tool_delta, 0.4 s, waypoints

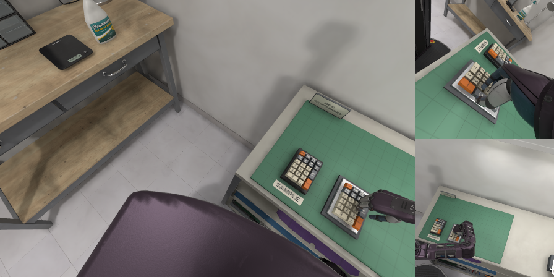R 449 533 40, 8 99 -6, -77 11 63, 10, tips 13 23 104, 13 53 105, 6 37 62, -8 34 56, -18 33 50. Base. Camera 587, 0 89 46, 100 0 0

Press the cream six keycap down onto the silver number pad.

R493506478500500500545t500470500i500536499m500500500r500500500l500500500 B500500500
